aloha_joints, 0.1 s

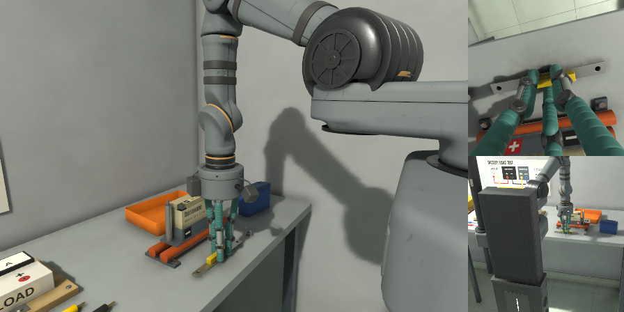R joints 6 12 53 127 -2 1 -47, 487 -108 820, -1 0 -100, -50 87 0, 20. Torso joints 826. Base. Camera 149 358 1167, 54 -82 -21, -84 -55 1
[0.108, 0.215, 0.924, 2.209, -0.035, 0.017, -0.815, 0.15, 0.826, 0.000, 0.000, 0.000]

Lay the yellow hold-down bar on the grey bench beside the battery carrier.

[0.109, 0.214, 0.927, 2.208, -0.032, 0.015, -0.817, 0.23, 0.826, 0.000, 0.000, 0.000]
